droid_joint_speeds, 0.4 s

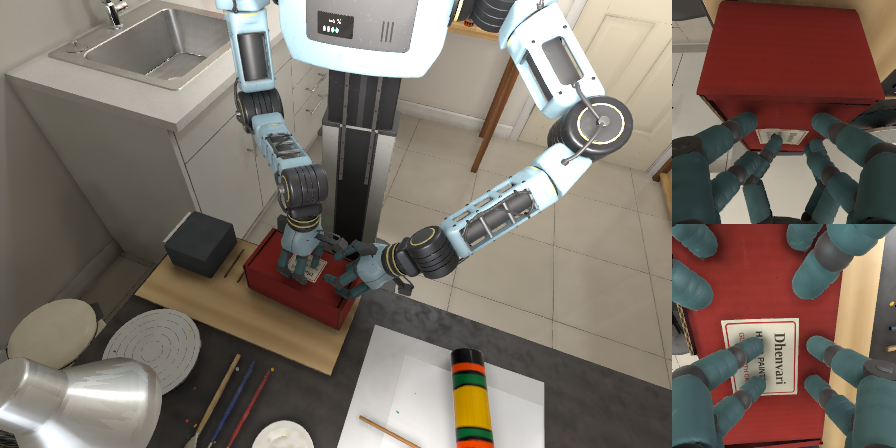R joints 8 -4 -34 94 -3 -100 48, 404 -37 116, 10 -2 -99, 97 -24 10, 33, tips 18 -23 130, 19 26 131, -19 25 131, -19 -23 130. L joints 58 42 -97 88 116 -39 -171, 406 46 127, -11 -70 -71, 98 -17 2, 41, tips 19 29 131, 19 -28 131, -19 -28 131, -19 28 131. Torso joints 820. Base. Camera 827 102 785, -64 -11 -76, -21 98 4

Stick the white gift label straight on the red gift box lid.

[0.10, -0.09, 0.14, -0.16, 0.19, -0.18, -0.10, 0.67, 0.000, -0.003, 0.000, 0.000, 0.000, 0.000, 0.000, 0.000, 0.000, 0.000, -0.003, 0.001, 0.00, 0.00, 0.00, -0.01, 0.00, 0.00, 0.00, 0.62, 0.002, -0.004, 0.001, 0.000, 0.000, 0.000, 0.000, 0.000, 0.000, 0.000, 0.000, 0.000, 0.000, 0.000, 0.000, 0.000]
